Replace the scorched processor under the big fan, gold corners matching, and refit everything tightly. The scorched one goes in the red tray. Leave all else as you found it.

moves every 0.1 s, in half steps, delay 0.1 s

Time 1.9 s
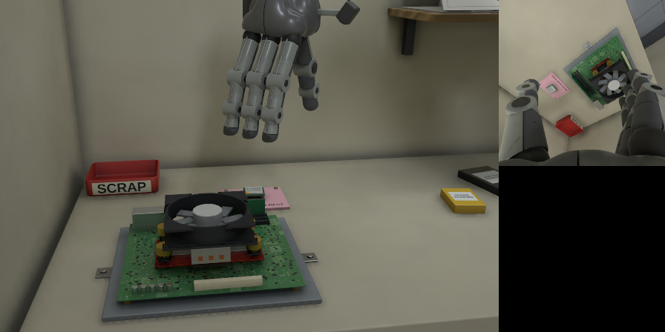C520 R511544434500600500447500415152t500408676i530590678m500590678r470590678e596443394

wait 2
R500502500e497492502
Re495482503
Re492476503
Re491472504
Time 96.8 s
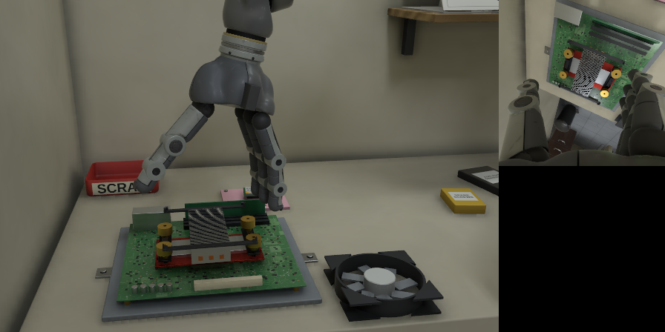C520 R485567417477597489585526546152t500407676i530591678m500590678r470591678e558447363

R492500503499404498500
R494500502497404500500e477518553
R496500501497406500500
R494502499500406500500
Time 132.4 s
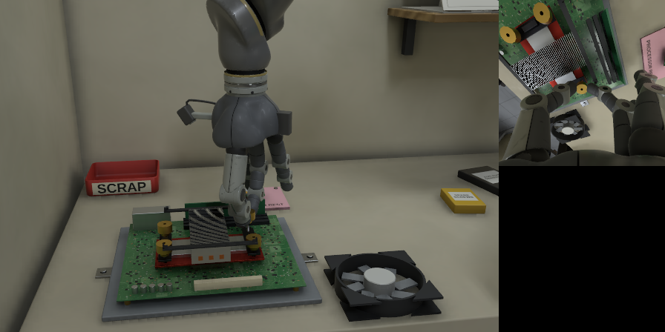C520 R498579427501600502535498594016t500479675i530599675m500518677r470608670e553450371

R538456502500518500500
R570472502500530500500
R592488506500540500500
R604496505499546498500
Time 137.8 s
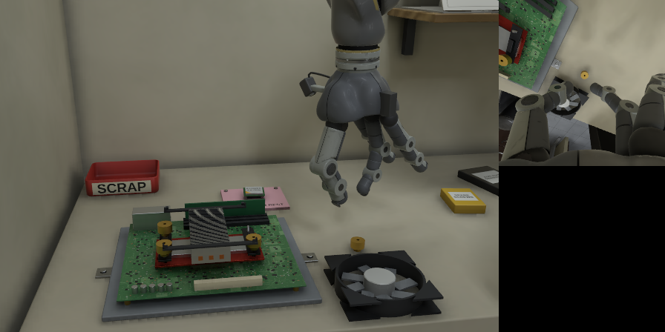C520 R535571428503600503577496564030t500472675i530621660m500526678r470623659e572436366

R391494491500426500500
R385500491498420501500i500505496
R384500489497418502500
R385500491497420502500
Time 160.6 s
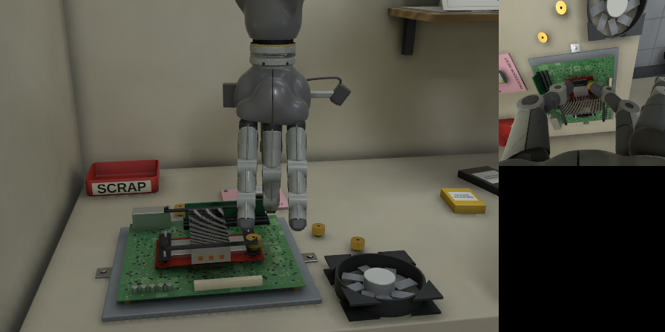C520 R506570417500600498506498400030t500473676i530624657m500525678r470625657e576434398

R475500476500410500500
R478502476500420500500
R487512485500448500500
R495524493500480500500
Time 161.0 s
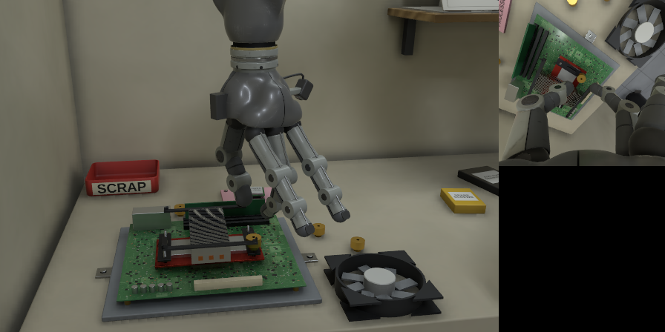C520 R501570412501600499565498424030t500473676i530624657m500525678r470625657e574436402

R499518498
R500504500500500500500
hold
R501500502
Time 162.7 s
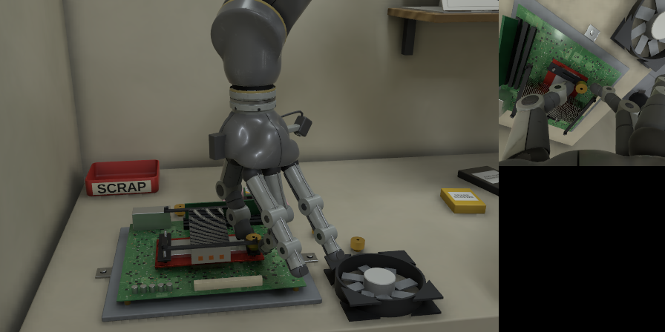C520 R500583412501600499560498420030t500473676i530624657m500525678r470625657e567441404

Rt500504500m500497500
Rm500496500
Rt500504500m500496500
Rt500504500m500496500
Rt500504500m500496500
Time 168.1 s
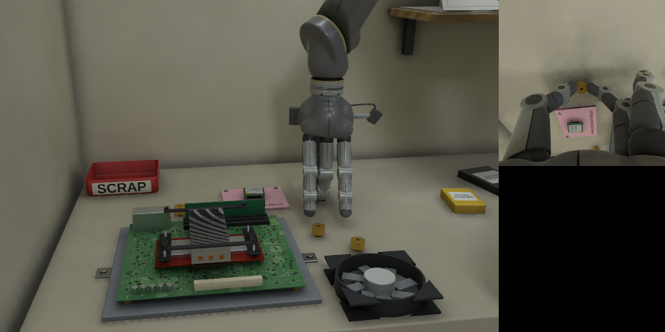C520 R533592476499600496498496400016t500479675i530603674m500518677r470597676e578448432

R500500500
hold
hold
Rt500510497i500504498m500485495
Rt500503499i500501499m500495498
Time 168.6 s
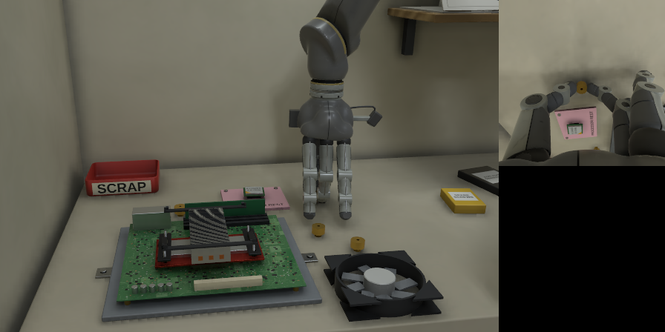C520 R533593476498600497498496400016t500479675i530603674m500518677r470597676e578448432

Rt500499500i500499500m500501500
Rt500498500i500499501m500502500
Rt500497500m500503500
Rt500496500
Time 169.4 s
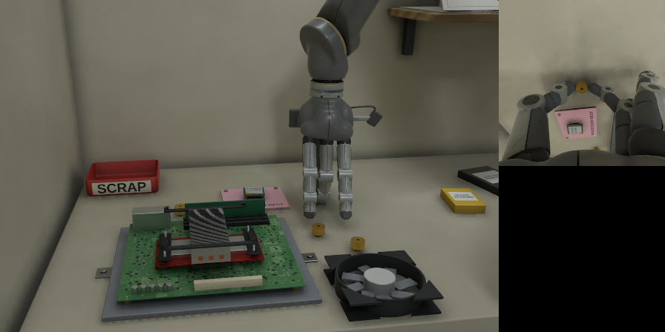C520 R533593476498600497498496400027t500474675i530608670m500524678r470604672e578448432

Rr500515489
Ri500508493r500511491
Ri500507494
Ri500507494r500504496
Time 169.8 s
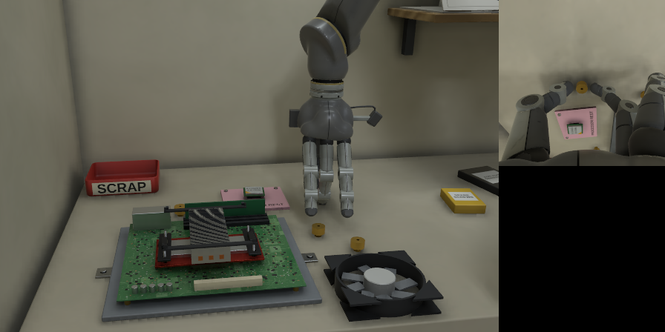C520 R533593476498600497498496400030t500472675i530619662m500525678r470621660e578448432

Rr500502498
R500498500i500502498
R500488500r500501499
R500474500
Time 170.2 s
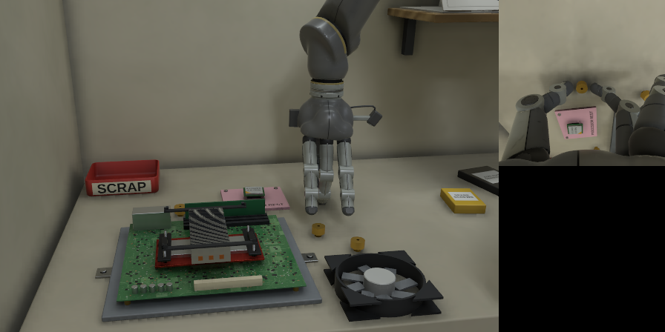C520 R533593476498600496498496400030t500472675i530624658m500525678r470624657e578448432

R502466499
R502466499
R500480500
hold
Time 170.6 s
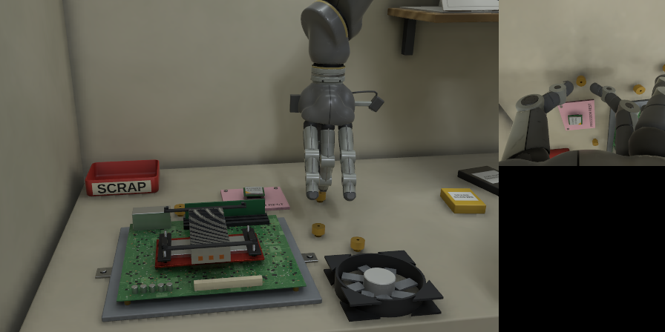C520 R533586476498600497498497400030t500472675i530624657m500525678r470624657e580445430

hold
hold
R500498500t500499501m500501501
Rt500490504i500496504m500510503r500496504
Rt500469507i500485511m500529506r500485512
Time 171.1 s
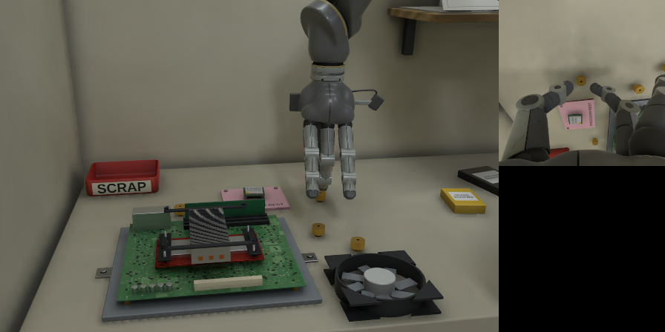C520 R533585476498600497498496400030t500472676i530624657m500526678r470624657e580445429

Rt500449504i500474518m500551503r500473518
Rt500445497i500474516m500553497r500471517
Ri500479511m500535495r500479511
Rt500477493m500520495r500489505
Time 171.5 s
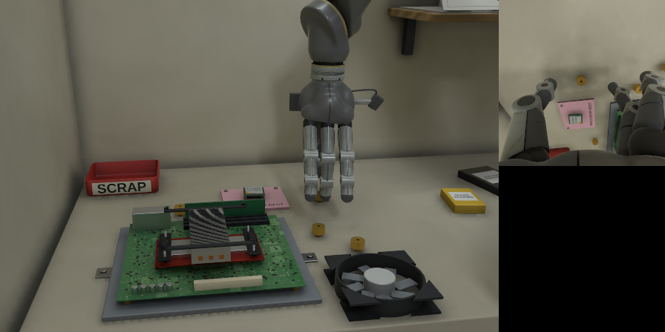C520 R533585476498600497498497400117t500430682i530603673m500571683r470602673e580445429

Rt500488496
Rt500494498
R500496500t500502499i500495500m500497499r500495500
R500480500t500505500i500494500m500495500r500494500
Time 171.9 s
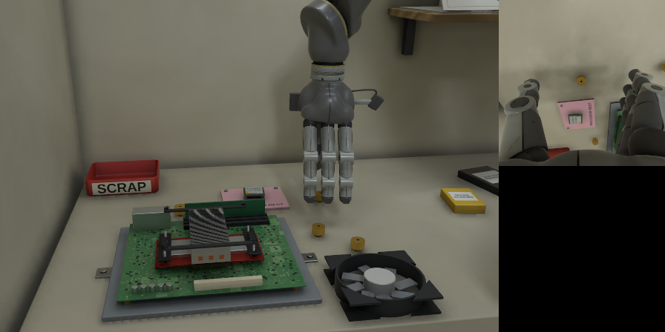C520 R533585476498600497498496400152t500408676i530591678m500590678r470591678e580445429

R500460500r500495500
R498444497500504500500t500504500i500495500m500496500r500495500
R493436490500512500500t500504500i500496500m500496500r500496500
R481450477499534498500m500496500
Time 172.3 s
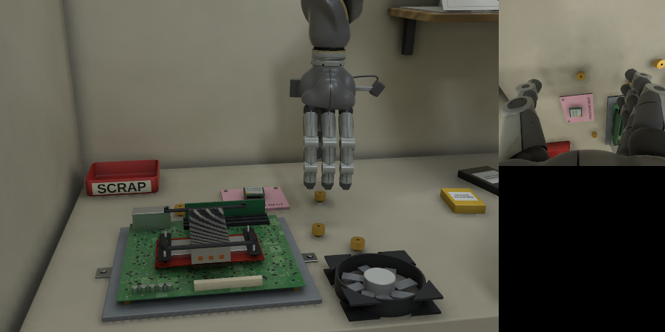C520 R532577476498600497497497400149t500413676i530584678m500585678r470584678e583441426

R468470462499558498500t500499500i500499500m500501500
R457488450502572499500t500504502i500497501m500498501r500497501
R454500442502580499500t500501500i500499500m500499500r500499500e464496449
R451502441500586500500t500508502i500496501m500495501r500496501e461500449
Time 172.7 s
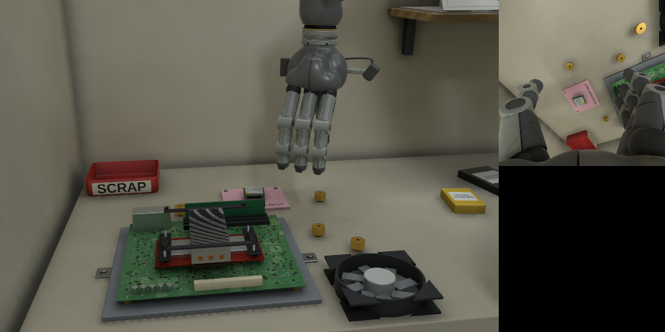C520 R526570468498600498458497409145t500415677i530581678m500583679r470581678e582437417

R451502441499586498500t500512502i500494501m500493501r500493501
R453504440500586497500t500501500i500499500m500501500r500499500
R451502441502586499500t500496498i500503499m500503499r500504499
R450502440500584500500
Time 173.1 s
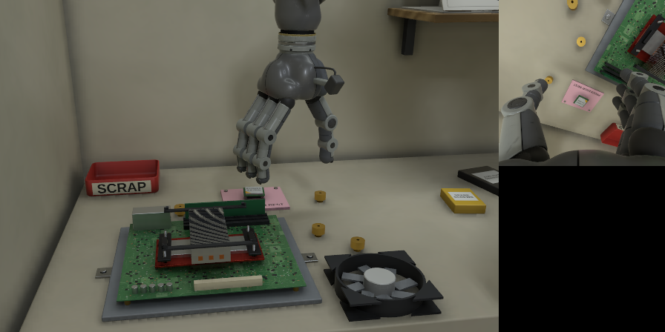C520 R515570455498600500411498455130t500424678i530576679m500577680r470576679e573437406

R451504441500584500500
R452504443499586498500r500501500
R450502440499588498500
R449502438500588500500
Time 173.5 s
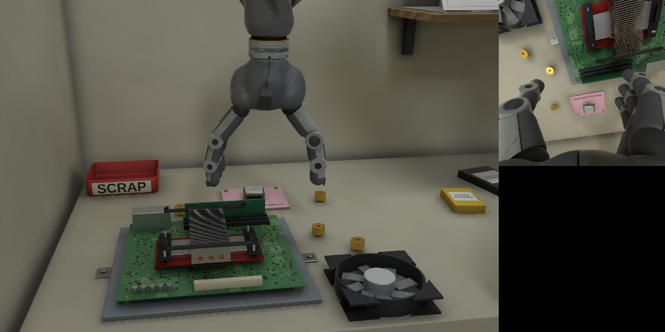C520 R504571442499600501402499520140t500418676i530580678m500581678r470581678e566440394

R449502438500590500500e465524437
R448502437498592501500e465528434
R448504437498592501500
R453506445498584501500
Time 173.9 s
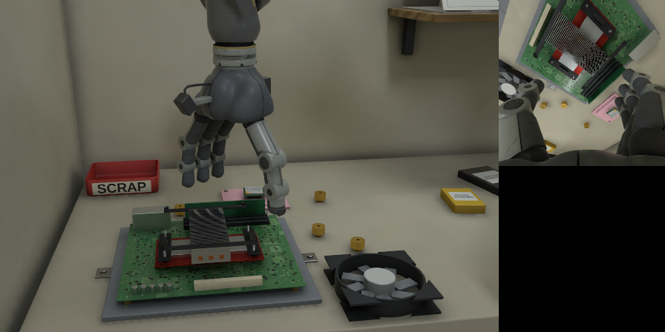C520 R492571428500600501439500579141t500417676i530580678m500581678r470581678e558445380

R465512461500560500500
R478522476500536500500
R492532489498518501500
R497538495498506501500
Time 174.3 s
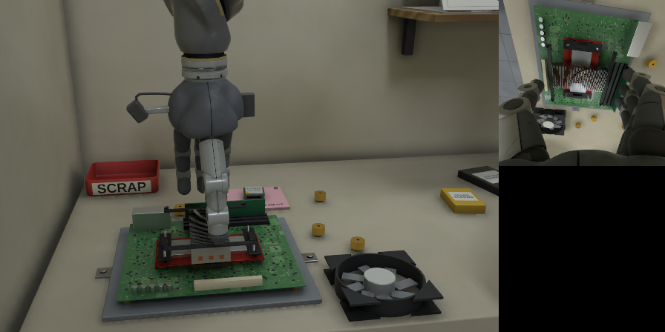C520 R484574418501600500483500599141t500417676i530580678m500581678r470581678e552451371

R499538498501502502500
R500534500
R501518502
R501504502
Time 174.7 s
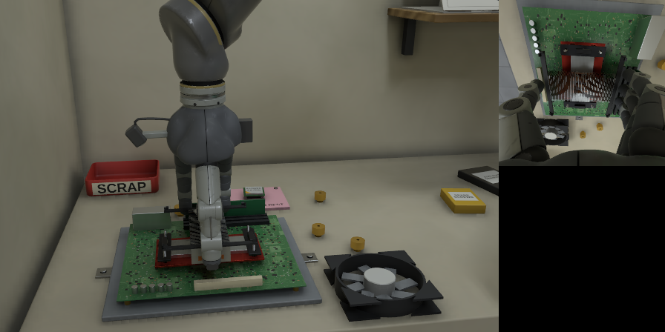C520 R484583417500600500487500599141t500417676i530580678m500581678r470581678e549455371

hold
hold
Rt500505500i500495500m500496500r500495500
Rt500512500i500488500m500489500r500488500
Rt500512500i500488500m500489500
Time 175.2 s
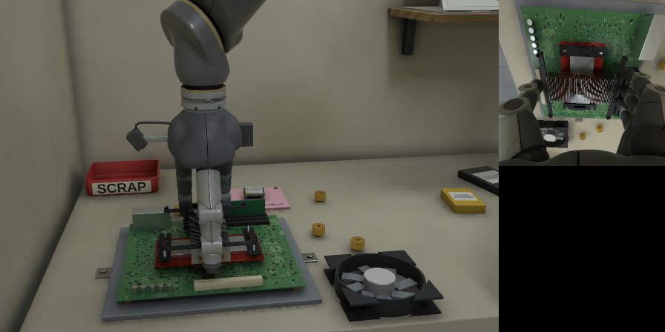C520 R484583417500600500487500599139t500418676i530580678m500580678r470580678e548455371

Ri500488500m500489500r500489500
Rt500496500i500495500m500491500r500496500
Ri500499500m500501500r500501500
Rt500500501m500501500r500500501
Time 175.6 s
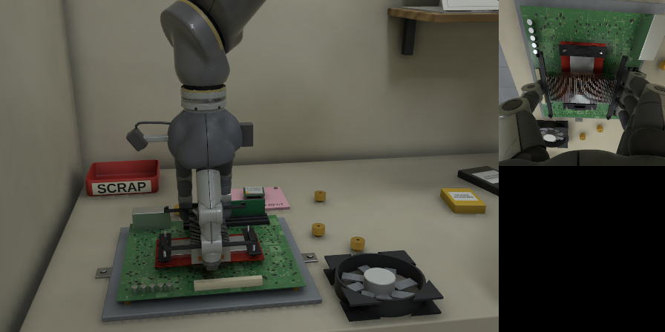C520 R484583418500600500487500599121t500425676i530568678m500569678r470569678e549455371

Rt500507502i500499501r500498501
Rt500506501i500497500m500498500
Rt500508501i500493501m500494501r500494500
Rr500494500
Rr500494500
Rm500495500
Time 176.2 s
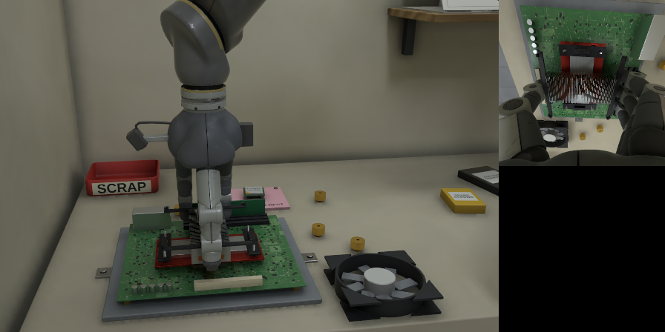C520 R484583418500600500487499599121t500425676i530567678m500569678r470567678e549455371

R500498500i500494500m500496500
R500490500
R500482500
R500476500
R503470500
R507456503500498500500
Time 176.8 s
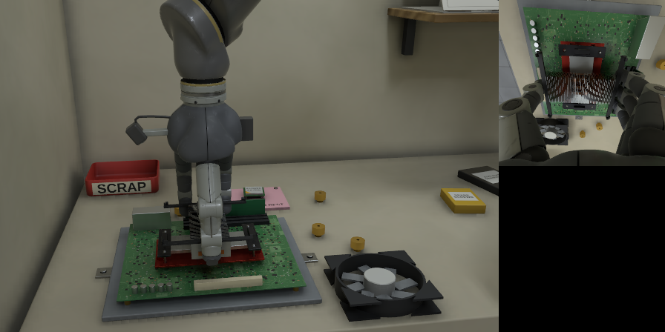C520 R484581417500600500487500599121t500424676i530567678m500568678r470567678e550454371

R519450509499496498500
R552464525499490498500
R584486539500482500500
R598496545500480500500
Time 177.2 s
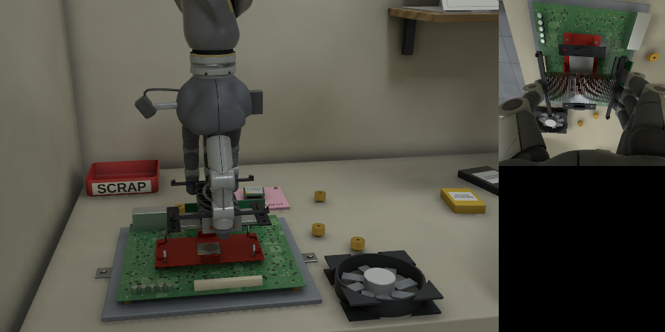C520 R489572420500600500483500598121t500424676i530567678m500568678r470567678e556447373

R602496548500480500500
R602498548499480498500e545466529
R602498548499480498500e542470529
R601496546500480500500
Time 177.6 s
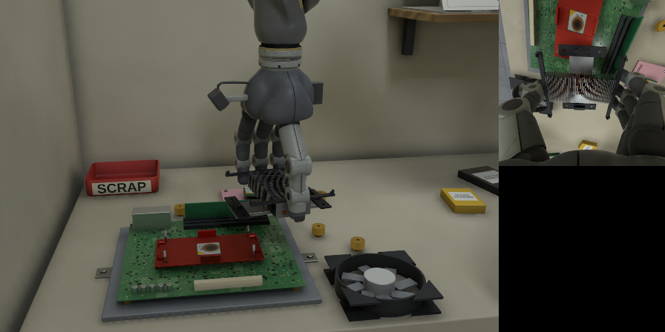C520 R512572431499600500467500594121t500424676i530567678m500568678r470567678e567438380

R602496548502480499500
R602498548500480497500
R600498547500480497500
R600498547499482498500
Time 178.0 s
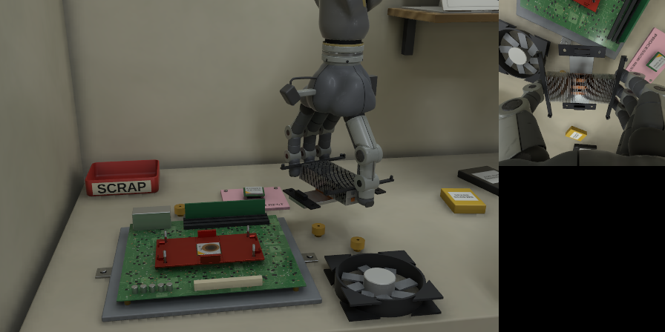C520 R535572441499600500452499588121t500424676i530567678m500568678r470567678e578431387

R594502543499482498500
R572516532502486499500
R543530519502492499500
R521546509
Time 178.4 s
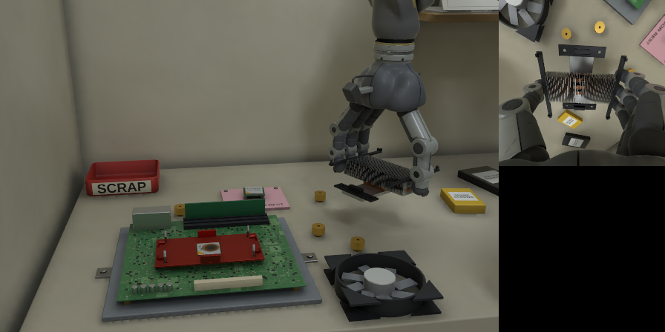C520 R555574450499600500441499581121t500424676i530567678m500568678r470567678e585429395

R509556506
R501550502
R500536500500498500500
R502518499
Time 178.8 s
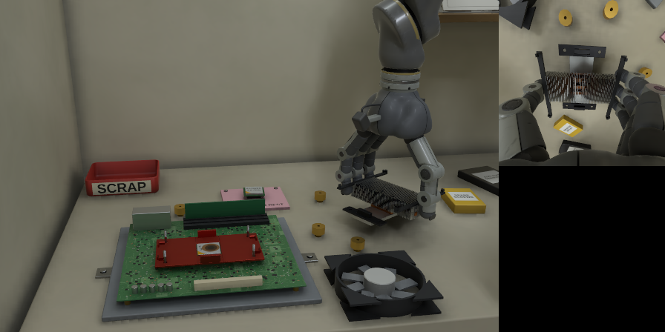C520 R558585452500600500440500580121t500424676i530567678m500568678r470567678e578434401

hold
R500496500
hold
hold
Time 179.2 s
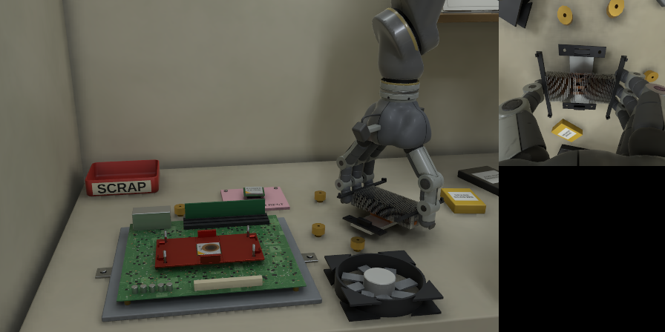C520 R558588452500600500439500579121t500424676i530567678m500568678r470567678e576435403

R500508500502502499500
R500516500
R500512500
hold
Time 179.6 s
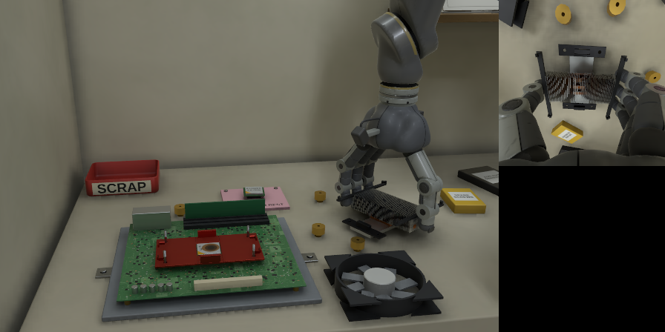C520 R558590452500600501440500580121t500424676i530567678m500568678r470567678e575436404

hold
hold
hold
hold
R499500498t500505500i500496500m500497500r500497500
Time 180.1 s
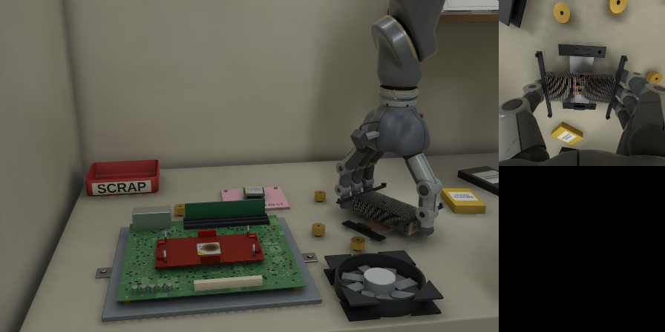C520 R558591452500600501440500580121t500424676i530567678m500568678r470567678e575436404

Rt500502500i500499500m500499500r500499500
R500498500t500499500i500501500m500501500r500501500
Rt500498500i500502500m500503500r500502500
Rt500497500i500504500m500504500r500504500
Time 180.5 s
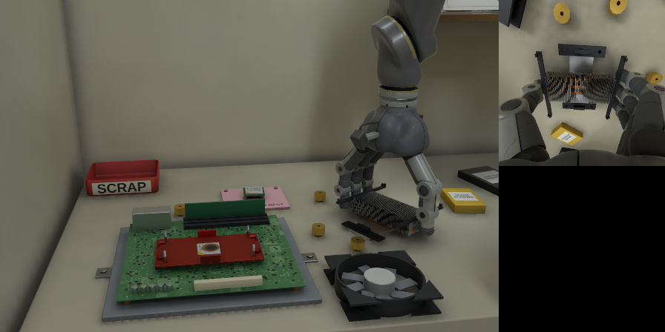C520 R558591452500600501440500580123t500422676i530568678m500569678r470568678e574436404

Rt500496500i500505500m500505500r500505500
Rt500494500i500510500m500508500r500509500
Rt500498500r500508500
hold
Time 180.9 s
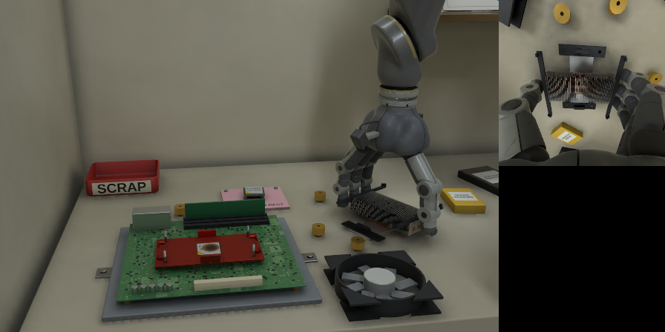C520 R558591452500600501440500580135t500417676i530575678m500576678r470575678e575436404

Rt500502500
hold
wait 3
R500488500
R500474500
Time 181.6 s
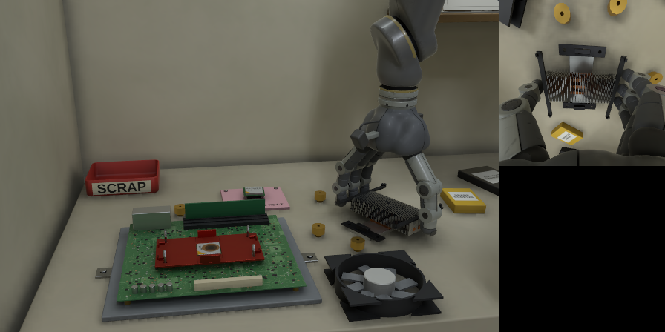C520 R558590452500600500440500580136t500419676i530579678m500578678r470578678e574436404

R500464500
R500458500
R501462502
R500472500e512490479
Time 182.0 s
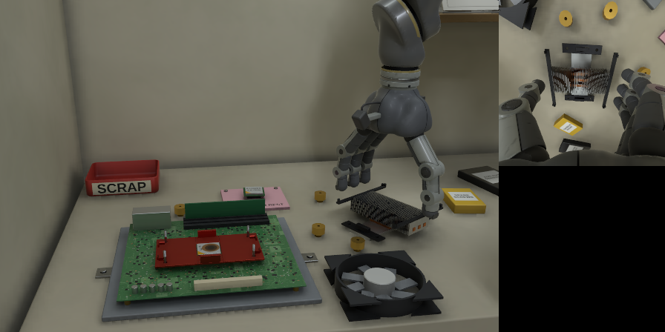C520 R557582452500600501440499580136t500419676i530579678m500578678r470578678e579432400

R500486500
hold
hold
R497482500t500505500i500495500m500496500r500497500
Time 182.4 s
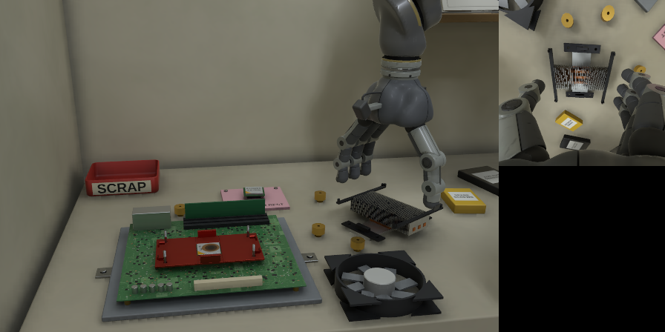C520 R558579452500600501440500580136t500419676i530579678m500578678r470578678e581431397

R488466494500502500500t500513500i500488500m500489500r500489500
R458474478500508500500i500488500m500489500
R424490466500514500500t500509500i500488500m500489500r500489500
R404500455500518500500t500505500i500489500m500489500r500489500
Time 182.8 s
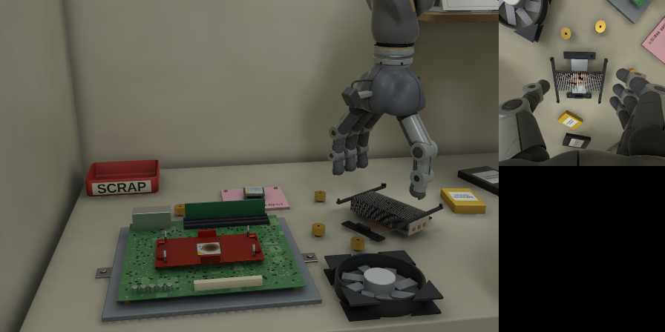C520 R551574448500600500443500582116t500429676i530568678m500568678r470569678e583429393

R399500451500520500500t500505500i500495500m500496500
R399500451500522500500t500506500i500495500m500496500r500496500
R396500451501522502500t500503500i500499500m500499500r500501500
R396500451501520502500t500500501i500496500m500496500r500498500
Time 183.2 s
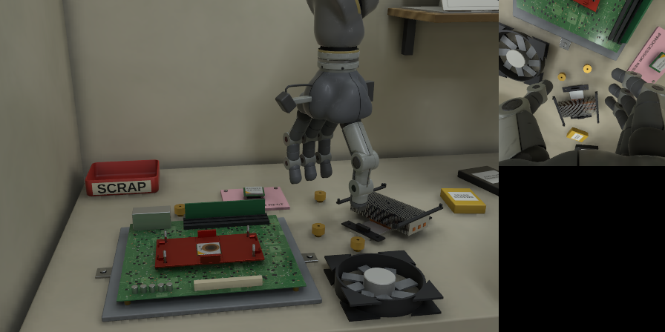C520 R528574438501600501457499590104t500434676i530560678m500561678r470560678e573434386

R399500451500518503500t500501500i500499500m500497500e452532460
R396500451500520503500t500501500m500500499r500500499e452534460
R396500451500520503500t500506500i500498500m500499500r500499500e455536464
R399500451500520503500t500504500i500501500e457540467
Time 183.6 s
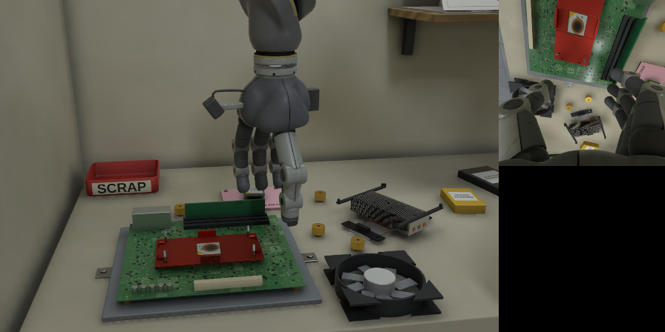C520 R505574427500600501472499596101t500435676i530558678m500559678r470559678e563441376

R403502453500520503500i500499500m500498500r500498500
R423512464500514500500i500501500m500499500r500499500
R448524475500510500500m500501500
R475536489m500501500
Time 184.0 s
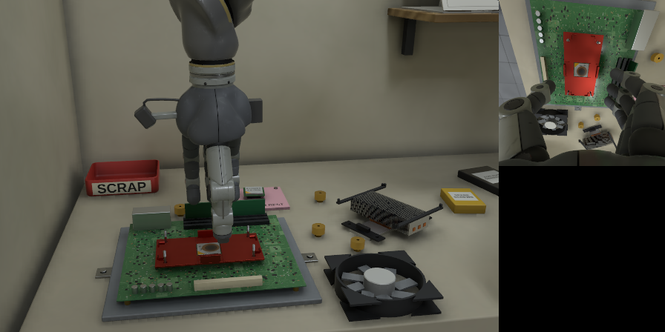C520 R486576417501600501485499599096t500438676i530558678m500558678r470558678e553450370

R493544497
R502542503500500503500
R502536503
R503520500
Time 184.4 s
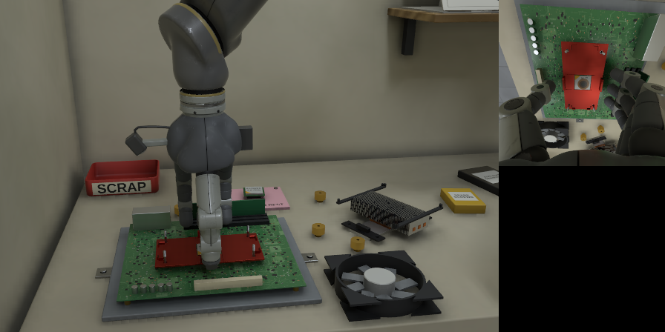C520 R484585417500600501487499599097t500439676i530558678m500559678r470558678e548456370

R502506499
hold
hold
Rt500504500i500495500m500496500r500496500
Rt500512500i500488500m500488500r500488500
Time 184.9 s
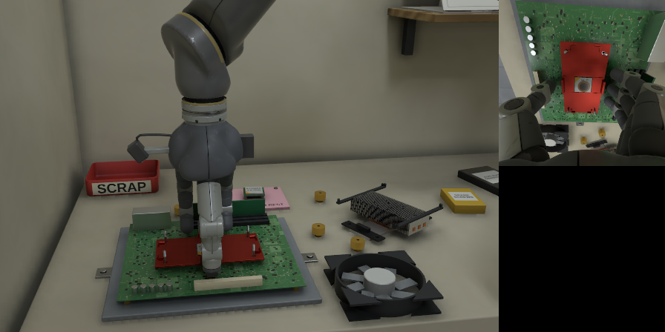C520 R484587416500600501487499599097t500439676i530558678m500559678r470558678e547457370

Ri500488500m500488500r500488500
Rt500510500i500488500m500488500r500488500
Rt500508500i500489500m500501500r500489500
Ri500495500r500495500
